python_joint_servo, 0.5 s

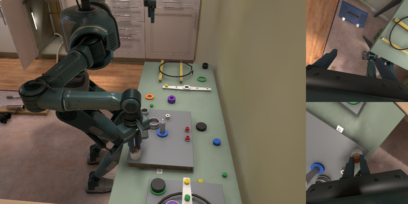R joints 99 127 -101 118 -97 88 -130, 178 -553 84, 1 -1 -100, -85 -53 0, 16. L joints -17 113 25 106 113 -90 25, 386 402 248, 0 0 -100, 0 -100 0, 110. Torso joints 276. Base. Camera 145 -1173 741, 13 80 -59, 99 -16 0
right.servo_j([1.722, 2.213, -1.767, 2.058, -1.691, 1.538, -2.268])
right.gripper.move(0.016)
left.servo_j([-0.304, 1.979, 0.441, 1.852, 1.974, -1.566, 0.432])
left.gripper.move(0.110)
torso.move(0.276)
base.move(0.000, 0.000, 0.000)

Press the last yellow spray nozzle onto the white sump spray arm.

right.servo_j([1.716, 2.210, -1.751, 2.056, -1.678, 1.551, -2.277])
right.gripper.move(0.026)
